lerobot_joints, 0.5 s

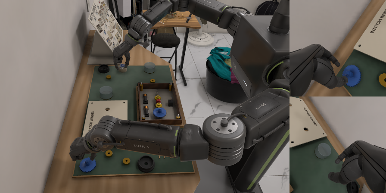R joints 102 49 -107 100 73 -50 40, 590 -179 951, 0 -1 -100, 94 34 0, 14, tips 13 21 105, 12 58 106, 5 36 62, -8 34 55, -18 33 50. L joints 87 36 -100 57 95 -42 0, 702 249 888, 0 0 -100, -94 35 0, 17, tips 13 -19 105, 13 -60 105, 5 -36 62, -8 -34 56, -18 -33 49. Torso joints 678. Base. Camera 552 685 1539, -6 -74 -67, -100 6 3
{"right_j1.pos": 101.6, "right_j2.pos": 48.8, "right_j3.pos": -107.1, "right_j4.pos": 100.1, "right_j5.pos": 72.6, "right_j6.pos": -50.0, "right_j7.pos": 40.2, "right_grip.pos": 17, "right_thumb_x.pos": 12.8, "right_thumb_y.pos": 20.6, "right_thumb_z.pos": 104.6, "right_index_x.pos": 12.3, "right_index_y.pos": 58.0, "right_index_z.pos": 105.6, "right_middle_x.pos": 5.5, "right_middle_y.pos": 36.3, "right_middle_z.pos": 62.2, "right_ring_x.pos": -8.5, "right_ring_y.pos": 33.8, "right_ring_z.pos": 55.5, "right_little_x.pos": -18.1, "right_little_y.pos": 32.7, "right_little_z.pos": 49.8, "left_j1.pos": 87.1, "left_j2.pos": 36.3, "left_j3.pos": -99.7, "left_j4.pos": 57.0, "left_j5.pos": 94.6, "left_j6.pos": -42.0, "left_j7.pos": 0.0, "left_grip.pos": 21, "left_thumb_x.pos": 13.0, "left_thumb_y.pos": -18.6, "left_thumb_z.pos": 104.6, "left_index_x.pos": 12.5, "left_index_y.pos": -59.7, "left_index_z.pos": 105.0, "left_middle_x.pos": 5.2, "left_middle_y.pos": -36.2, "left_middle_z.pos": 62.3, "left_ring_x.pos": -8.3, "left_ring_y.pos": -33.7, "left_ring_z.pos": 55.5, "left_little_x.pos": -18.2, "left_little_y.pos": -33.3, "left_little_z.pos": 49.4, "t1.pos": 678.0, "forward.pos": 0.0, "left.pos": 0.0, "turn_left.pos": 0.0}

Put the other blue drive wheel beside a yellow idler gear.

{"right_j1.pos": 101.6, "right_j2.pos": 48.8, "right_j3.pos": -107.1, "right_j4.pos": 100.1, "right_j5.pos": 72.6, "right_j6.pos": -50.0, "right_j7.pos": 40.2, "right_grip.pos": 17, "right_thumb_x.pos": 12.9, "right_thumb_y.pos": 20.5, "right_thumb_z.pos": 104.6, "right_index_x.pos": 12.2, "right_index_y.pos": 57.8, "right_index_z.pos": 105.5, "right_middle_x.pos": 5.4, "right_middle_y.pos": 36.4, "right_middle_z.pos": 62.4, "right_ring_x.pos": -8.5, "right_ring_y.pos": 33.8, "right_ring_z.pos": 55.5, "right_little_x.pos": -17.8, "right_little_y.pos": 32.8, "right_little_z.pos": 49.9, "left_j1.pos": 85.6, "left_j2.pos": 35.4, "left_j3.pos": -99.4, "left_j4.pos": 55.0, "left_j5.pos": 94.5, "left_j6.pos": -40.9, "left_j7.pos": -1.1, "left_grip.pos": 21, "left_thumb_x.pos": 13.1, "left_thumb_y.pos": -18.6, "left_thumb_z.pos": 104.6, "left_index_x.pos": 12.3, "left_index_y.pos": -60.1, "left_index_z.pos": 104.9, "left_middle_x.pos": 5.1, "left_middle_y.pos": -36.3, "left_middle_z.pos": 62.5, "left_ring_x.pos": -8.4, "left_ring_y.pos": -33.6, "left_ring_z.pos": 55.5, "left_little_x.pos": -18.0, "left_little_y.pos": -33.4, "left_little_z.pos": 49.2, "t1.pos": 678.1, "forward.pos": -0.1, "left.pos": -0.2, "turn_left.pos": 0.0}
